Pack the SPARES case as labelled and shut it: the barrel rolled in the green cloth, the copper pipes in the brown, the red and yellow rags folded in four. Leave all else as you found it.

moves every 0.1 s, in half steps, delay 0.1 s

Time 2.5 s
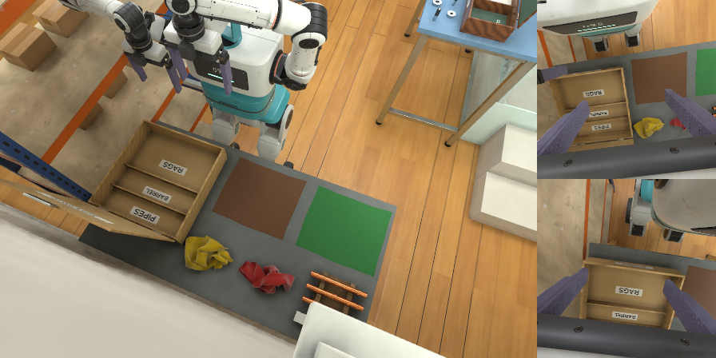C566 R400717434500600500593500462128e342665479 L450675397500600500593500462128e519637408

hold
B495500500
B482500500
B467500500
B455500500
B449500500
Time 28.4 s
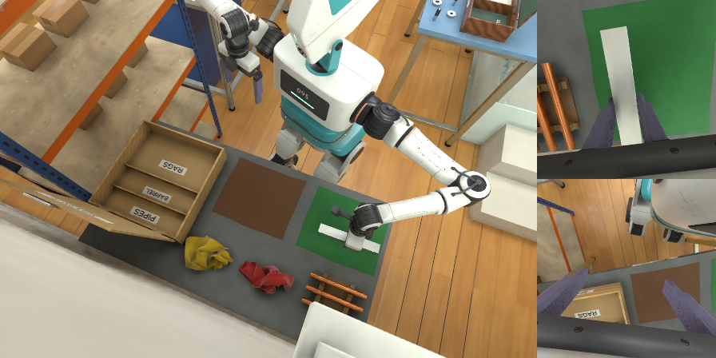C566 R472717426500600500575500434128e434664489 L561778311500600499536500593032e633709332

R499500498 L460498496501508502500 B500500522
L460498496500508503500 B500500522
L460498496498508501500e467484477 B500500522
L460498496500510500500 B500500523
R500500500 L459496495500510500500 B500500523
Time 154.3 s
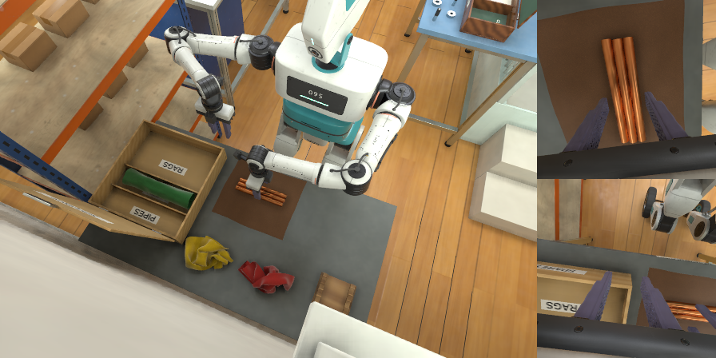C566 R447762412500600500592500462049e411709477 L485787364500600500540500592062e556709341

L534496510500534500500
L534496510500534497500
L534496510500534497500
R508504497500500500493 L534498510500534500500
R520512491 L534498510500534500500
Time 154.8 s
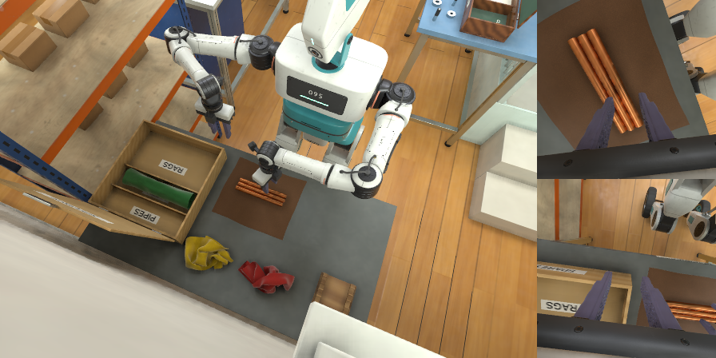C566 R447762412500600500592500462049e411709477 L494785366500600500566500575042e562708338

R530518486 L534496510502532499500
R533518484 L534496510502532499500
R533518484 L533496511500534500500
R534518486 L534496510499534498500
R532518487 L534496510500534497500
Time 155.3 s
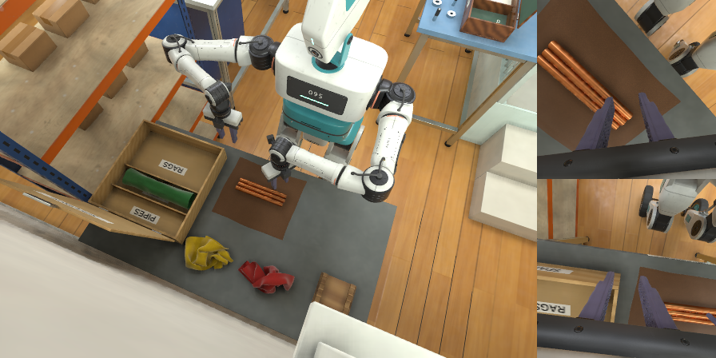C566 R454767408500600500592500462042e410712468 L503784369499600500587501550042e570707335

R531518485 L534498510502534499500
R533518484 L531502510500534500500
R533518484 L525508511500534500500
R525524487 L521514512502534499500
R515536490 L520516511500534497500
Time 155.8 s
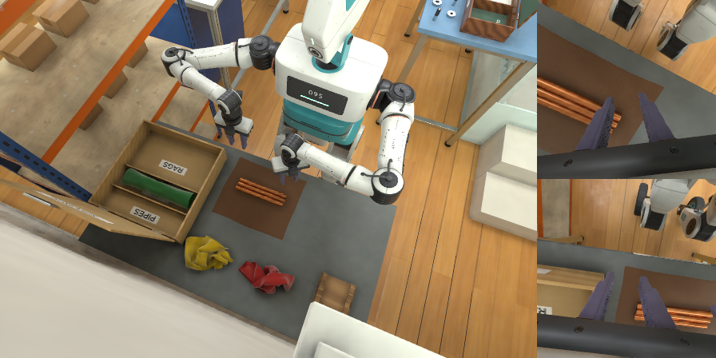C566 R463772404500600500592500462042e410715456 L512784372500600499598501519042e575707333

R507544490 L520516511499534498500
R506544491 L520516511500534500500
R507544490 L520516511500534500500
R509544491 L520516511500534500500
R506544491e504516492 L520516511500534500500
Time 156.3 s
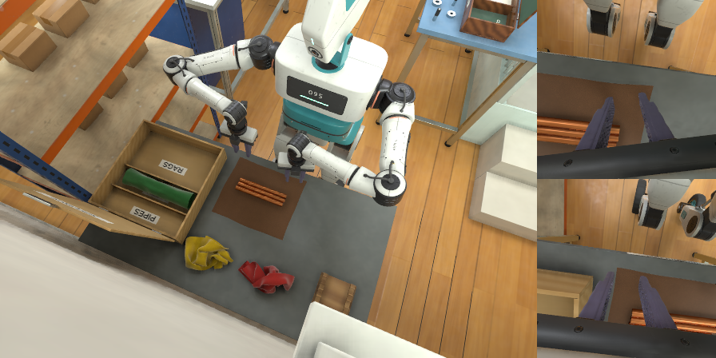C566 R466783401500600500592500462042e411721452 L517789375500600499599500486042e578709332

R506544491e504514492 L520516511502534499500
R505538494e504516495 L516516508502526499500
R502526496e502510499 L508516504500512500500
R500518500 L503514500
R500514500 L500514500
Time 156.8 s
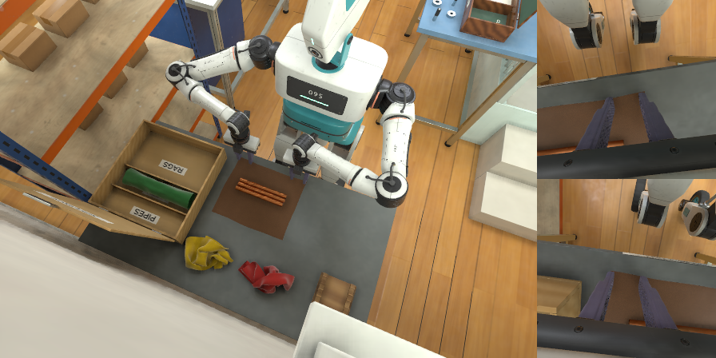C566 R467793400500600500592500462042e412725450 L522793377500600500592500462042e580711332

R500510500 L500512500
hold
R500502500
hold
hold
L500502500
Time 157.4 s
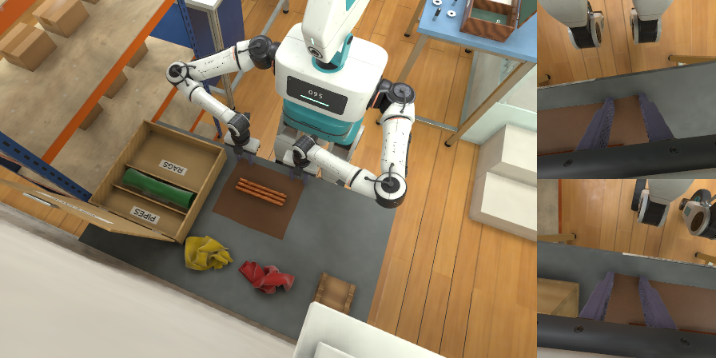C566 R467796399500600500592500462042e412726451 L522796377500600500592500462042e580712332

R500502500 L500504500
L500504500
R500502500 L500506500
R500504500500500500495 L498506501500500500495
R502504499
R504504499500500500490 L497504502500500500490
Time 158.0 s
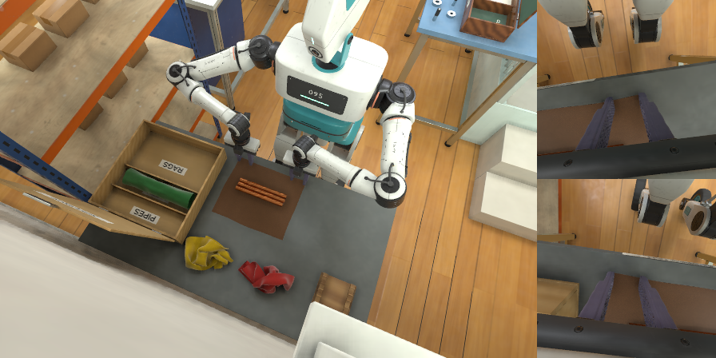C566 R467796399500600500592500462042e412726451 L522796377500600499592500462042e579712332

L496504501
R504502499500500500490 L496506501502500499493
hold
R503504498500500500490 L497504502500500500495
hold
